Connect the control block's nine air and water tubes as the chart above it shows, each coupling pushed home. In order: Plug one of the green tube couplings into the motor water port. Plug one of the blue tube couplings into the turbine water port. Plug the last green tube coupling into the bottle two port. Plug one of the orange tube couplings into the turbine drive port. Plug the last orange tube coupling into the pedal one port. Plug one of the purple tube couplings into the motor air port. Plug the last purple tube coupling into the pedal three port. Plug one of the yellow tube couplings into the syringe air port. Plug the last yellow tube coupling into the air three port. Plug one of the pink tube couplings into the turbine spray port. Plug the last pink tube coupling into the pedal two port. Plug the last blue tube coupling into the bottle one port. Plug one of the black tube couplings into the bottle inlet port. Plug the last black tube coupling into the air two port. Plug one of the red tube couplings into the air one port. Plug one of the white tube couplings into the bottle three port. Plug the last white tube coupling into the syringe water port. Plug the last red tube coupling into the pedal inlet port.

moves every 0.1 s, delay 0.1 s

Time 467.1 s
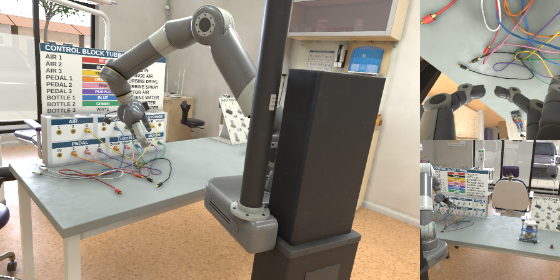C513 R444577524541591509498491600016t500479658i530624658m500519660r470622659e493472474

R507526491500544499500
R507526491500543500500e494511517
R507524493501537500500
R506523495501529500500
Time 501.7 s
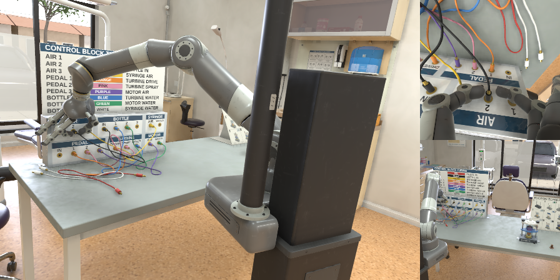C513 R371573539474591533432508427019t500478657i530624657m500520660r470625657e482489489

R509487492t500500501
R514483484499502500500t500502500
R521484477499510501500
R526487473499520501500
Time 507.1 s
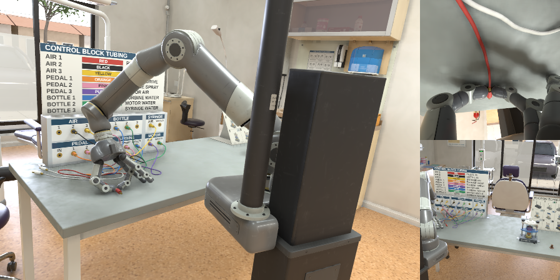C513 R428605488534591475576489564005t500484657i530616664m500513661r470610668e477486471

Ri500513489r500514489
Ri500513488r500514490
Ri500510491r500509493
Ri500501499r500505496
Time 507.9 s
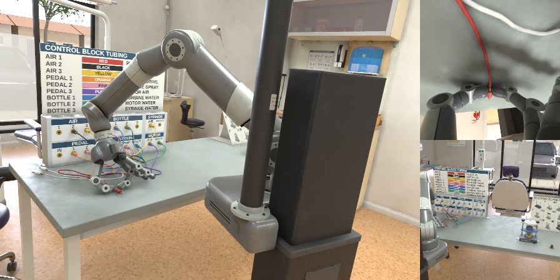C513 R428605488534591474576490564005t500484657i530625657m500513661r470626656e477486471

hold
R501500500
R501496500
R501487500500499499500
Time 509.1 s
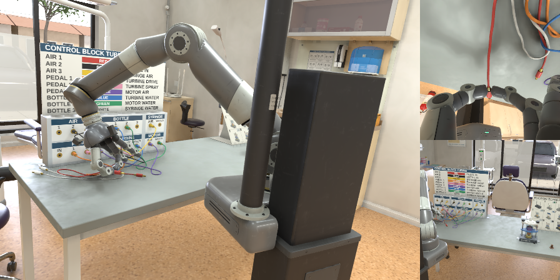C513 R423588492542591501510494599005t500483658i530623659m500512660r470626656e479481466

R490486505498456500500
R488486506499456499500
R486486507499456499500
R479487511499456499500
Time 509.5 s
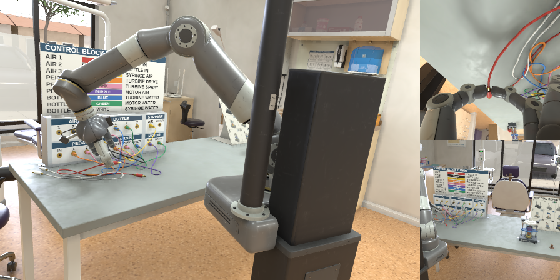C513 R417581495531591528437497578005t500483658i530623659m500512660r470626656e484477462

R472487516499456498500
R466488518499457498500
R463489520499457498500
R463489521500456498500
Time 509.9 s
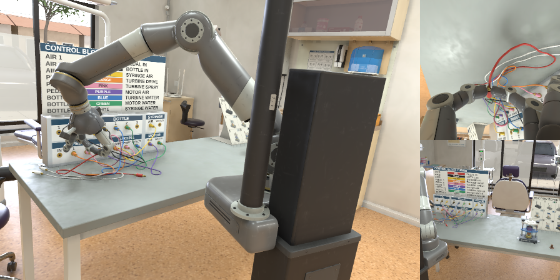C513 R404577501513591540404501529005t500483658i530623659m500512660r470626656e485476464

R463488521500456498500
R463488520500456499500
R463489521501457499500
R466492522501462500500
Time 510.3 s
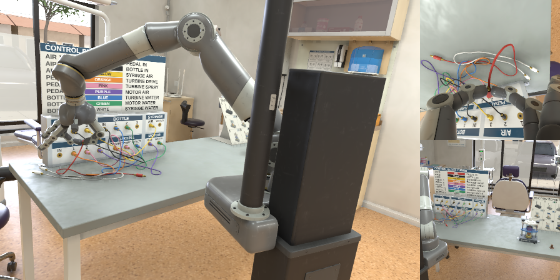C513 R386571510488591540408506461005t500483658i530623659m500512660r470626656e487476472

R469496521501469500500
R476501518500481500500
R483505514500492501500
R490504510500497501500
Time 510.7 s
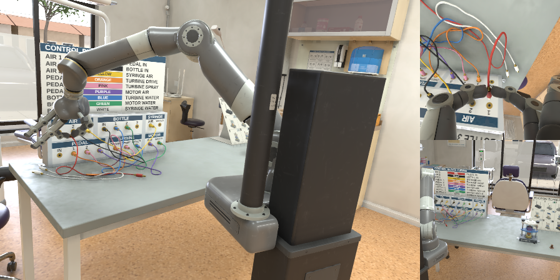C513 R373570518475591534430508429005t500483658i530623659m500512660r470626656e484482480

R495502506
hold
hold
R500499500500500501500
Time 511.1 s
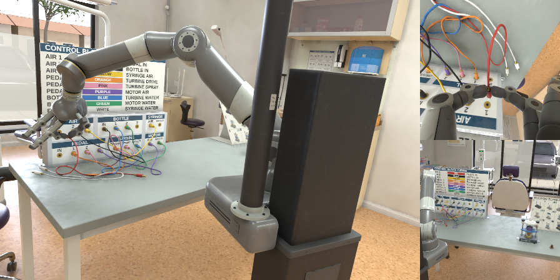C513 R371572520474591533431507428005t500483658i530623659m500512660r470626656e483483481

hold
hold
R498500503500502500500
R495499506499503499500
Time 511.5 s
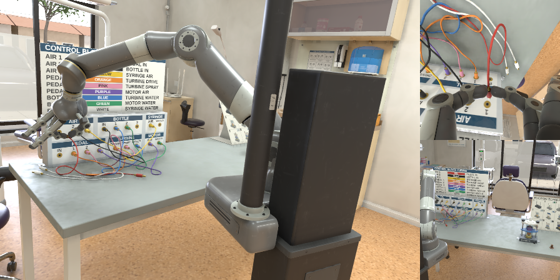C513 R371571521474590534431507428005t500483658i530623659m500512660r470626656e483483481

R491499509499504499500
R488500511499504499500
R488500512499504499500
R489500512499504499500
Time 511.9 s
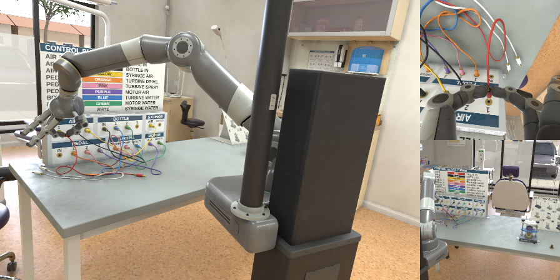C513 R366571525477591533427507432005t500483658i530623659m500512660r470626656e477491482

R491501509
R494502506
R495501505
R495500505
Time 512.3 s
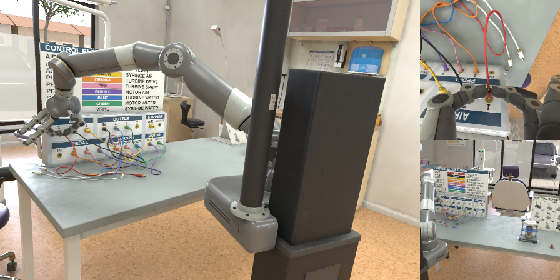C513 R363572528479592533425507434005t500483658i530623659m500511660r470626656e473497483

R495500506501498500500
R494499507501497500500
R494500508500497500500
R494499510500498501500
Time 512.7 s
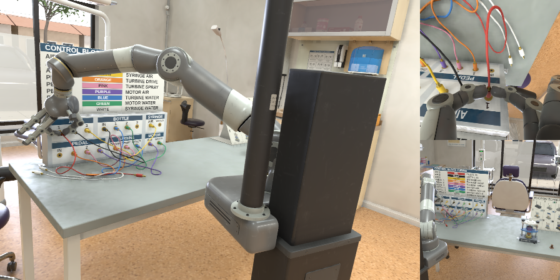C513 R361571530479592533427507432005t500483658i530623658m500511660r470626656e471500483

R494500510500498501500
R494501508
R495500507
R495500507501499500500
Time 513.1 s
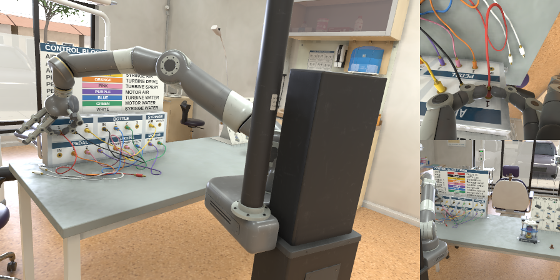C513 R360572531478592532428506431005t500483658i530623658m500511660r470626656e471501484

hold
hold
R497500505
R498500503
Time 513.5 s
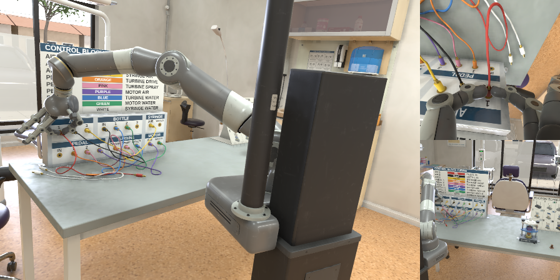C513 R360571531478592532428507431005t500483658i530623658m500511660r470626656e471501484

R500500502
R501500500
hold
hold
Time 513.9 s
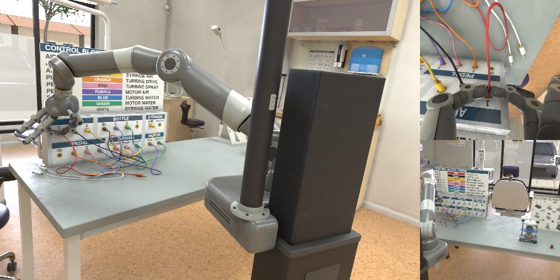C513 R360571531478592532428507430005t500483658i530623658m500511660r470626656e471500484

Rt500512493m500481488
Rt500504498i500501499m500493497
Rt500499500i500501500m500501500
Rt500498500m500502500
Rt500496500m500504500
Rt500495500i500499501m500505500
Rt500497500i500500501m500506500r500499501
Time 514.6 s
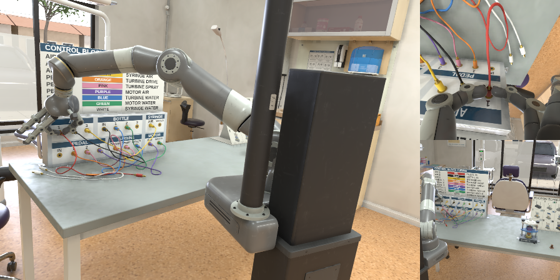C513 R360572531478592532428507430010t500481658i530623658m500514660r470626656e472500484

Ri500501499
Rm500502500
Ri500502498
R500499500i500503497
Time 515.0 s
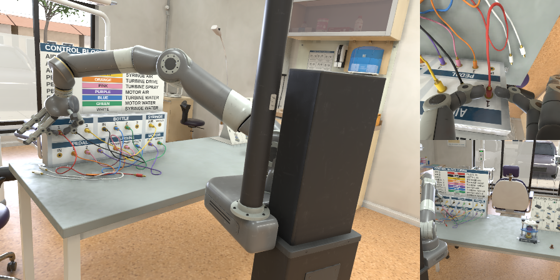C513 R360572531478592532429507430017t500479658i530620661m500519660r470625657e472500484

R501496499i500503497
R503493496t500501500i500505496
R508490491i500503497
R514488484
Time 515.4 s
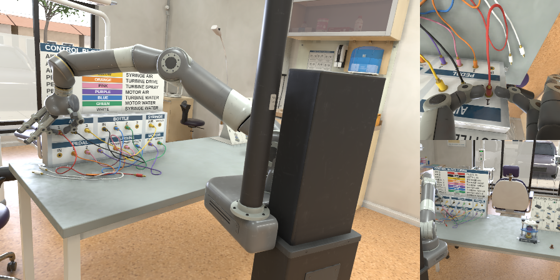C513 R361570530478592532429507430016t500479658i530620661m500519660r470625657e473496483

R523489475i500505496
R531493469499499500500i500505496
R537501473498497501500
R540509481497495503500i500503497
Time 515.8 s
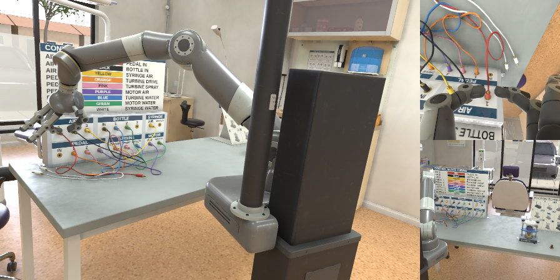C513 R373566518476592532430506429016t500479658i530623659m500519660r470625657e486479480

R543516492495491504500
R546521500494488505500
R545523505493487506500
R542522506492488506500e537488519
